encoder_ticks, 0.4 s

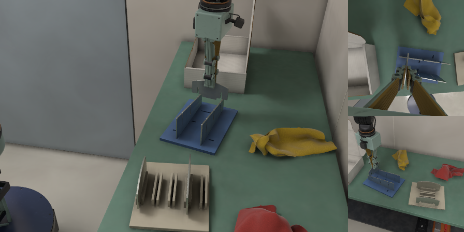R joints -14 46 93 0 42 27, 849 198 135, 0 0 -100, -22 -98 0, 3. Torso joints 162. Camera 937 -884 743, -15 81 -57, 98 19 1
1893,2566,3102,2046,2523,2350,3,162

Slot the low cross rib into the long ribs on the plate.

1893,2583,3107,2046,2501,2351,0,162
